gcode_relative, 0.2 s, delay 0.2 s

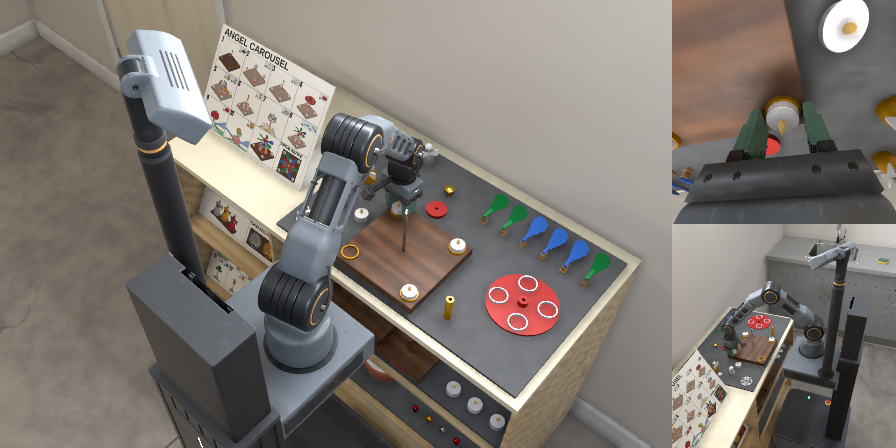R 526 119 55, -2 -1 -100, 8 100 -1, 45. Base. Camera -457 -639 1421, 46 46 -76, 69 -72 -2

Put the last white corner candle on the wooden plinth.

G91 G1 X-1.9 Y1.6 Z20.1 A0.0 B0.0 C2.0 S50.2
